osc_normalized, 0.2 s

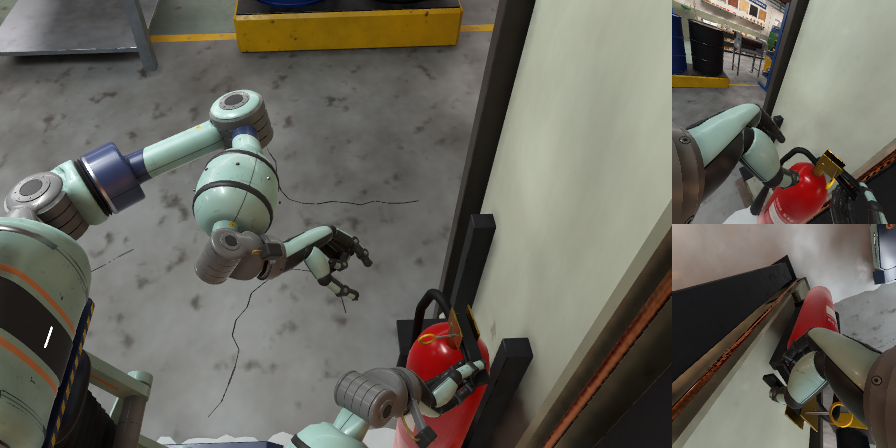R 723 -10 1131, 87 50 -2, -2 -1 -100, 33, tips 18 24 124, 21 73 125, 4 71 125, -13 67 120. L 551 110 1227, 73 -29 -62, -37 -93 0, 32, tips 15 -14 124, 15 -79 125, 6 -44 75, -10 -41 66. Camera 515 -394 1934, 1 65 -76, 100 -3 -2

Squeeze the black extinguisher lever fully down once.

[0.000, -0.001, 0.008, 0.000, 0.000, 0.000, 0.47, 0.025, -0.177, 0.063, 0.005, 0.131, 0.031, 0.000, 0.062, 0.019, -0.001, 0.020, 0.010, 0.000, 0.000, 0.000, 0.000, 0.000, 0.000, 0.33, 0.000, 0.000, 0.000, 0.000, 0.000, 0.000, 0.000, 0.000, 0.000, 0.000, 0.000, 0.000]
